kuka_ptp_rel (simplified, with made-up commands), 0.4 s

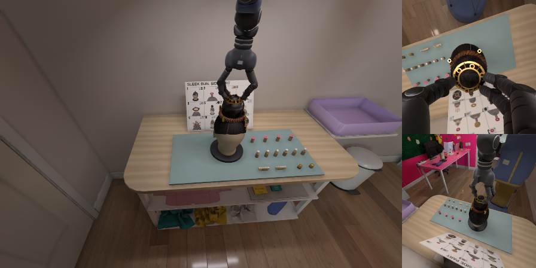R joints 131 16 -119 97 -68 37 84, 762 -4 343, 0 1 -100, 10 100 1, 53, tips 0 -39 176, 15 39 178, -15 34 178. Torso joints 584. Base. Camera 139 14 658, 73 15 -66, 20 -98 0

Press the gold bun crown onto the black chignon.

PTP_REL {A1 -0.05, A2 0.15, A3 0.07, A4 0.01, A5 0.05, A6 0.07, A7 0.14}
GRIP(56.2)
SET_thumb({thumb_x 0.0, thumb_y -16.2, thumb_z 3.0})
SET_index({index_x 0.0, index_y 12.2, index_z 0.9})
SET_middle({middle_x 0.0, middle_y 15.1, middle_z 2.9})
